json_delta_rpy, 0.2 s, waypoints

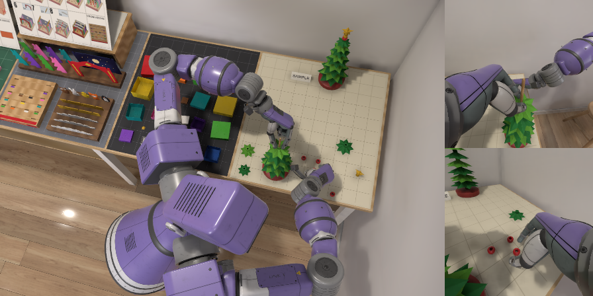R 527 123 32, -4 45 -89, 100 9 0, 22, tips 15 21 125, 15 73 125, 6 44 74, -10 40 66. L 403 181 225, -19 -54 -82, -94 33 0, 3, tips 16 -33 124, 17 -57 126, 7 -45 63, -10 -44 55. Base. Camera 191 -259 1437, 2 37 -93, 96 -25 -8

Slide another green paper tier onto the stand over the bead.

{"right": {"thumb": {"thumb_x": 0.1, "thumb_y": 0.5, "thumb_z": -0.8}, "index": {"index_x": -0.1, "index_y": -0.3, "index_z": 0.0}, "middle": {"middle_x": 0.0, "middle_y": 0.2, "middle_z": 0.3}, "ring": {"ring_x": 0.0, "ring_y": 0.0, "ring_z": 0.1}}, "left": {"position": {"x": 0.0, "y": 0.0, "z": -26.0}, "rotation": {"roll": 0.1, "pitch": -0.1, "yaw": 0.1}, "grip": 0.00, "thumb": {"thumb_x": 1.6, "thumb_y": -11.8, "thumb_z": -3.7}, "index": {"index_x": 1.0, "index_y": 11.9, "index_z": -4.7}, "middle": {"middle_x": 0.0, "middle_y": -0.1, "middle_z": 0.0}, "ring": {"ring_x": 0.0, "ring_y": -0.1, "ring_z": 0.0}}, "base": {"forward": -0.1, "left": 0.0, "turn_left": 0.0}}
